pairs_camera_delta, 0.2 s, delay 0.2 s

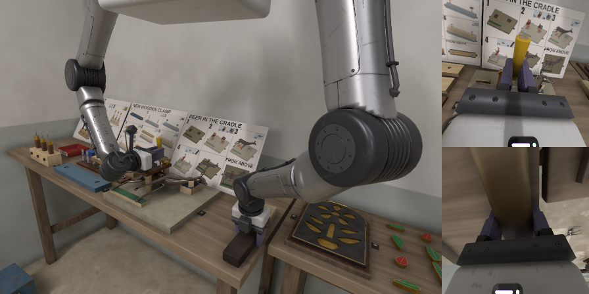R 88 257 680, 5 88 47, 85 21 -49, 53. L -227 19 837, 53 -23 82, 85 22 -49, 13. Base. Camera 467, 6 -95 -31

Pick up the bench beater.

R: position x=-2 y=-39 z=-9 rotation rx=+0.4 ry=-3.9 rz=-1.1 grip=-6 | L: position x=+0 y=+0 z=+0 grip=-13
